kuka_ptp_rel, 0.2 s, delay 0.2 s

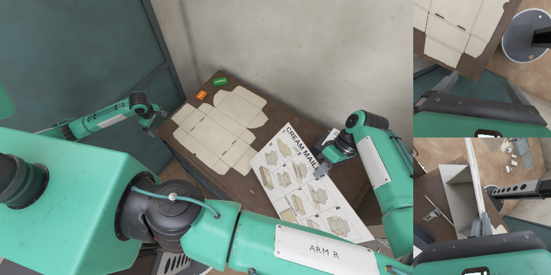R joints 69 95 -88 98 106 -97 142, 320 -594 309, -44 27 -86, -52 70 49, 3. L joints 34 30 -59 112 42 -99 -39, 470 110 167, 7 -2 -100, -98 20 -7, 110. Torso joints 902. Base. Camera 64 -370 1004, 40 23 -88, 25 -96 -14

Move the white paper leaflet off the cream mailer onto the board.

R: PTP_REL {A1 -1.85, A2 5.09, A3 -0.74, A4 0.31, A5 -0.52, A6 1.31, A7 -4.43}
R: GRIP(0.0)
L: PTP_REL {A1 0.03, A2 -0.01, A3 0.03, A4 -0.06, A5 0.04, A6 0.00, A7 -0.04}
